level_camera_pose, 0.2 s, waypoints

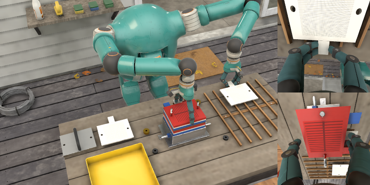R 150 1004 971, 0 100 -1, -30 1 95, 126, tips 0 -72 146, 12 72 147, -12 72 147. L 421 1119 1261, 4 100 -1, -95 4 -30, 21, tips 0 19 144, 12 -20 146, -12 -20 146. Base. Camera 1146, -3 68 74, 100 5 0
R537751493500600499470501595126t500500500i500500500m500500500 L605780565504600499405504470021t500500500i500500500m500500500 B500500500

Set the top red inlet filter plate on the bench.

R537754493501600499470501595117t500508503i500493502m500494502 L605781565503600501405503470016t500501500i500499500m500499500
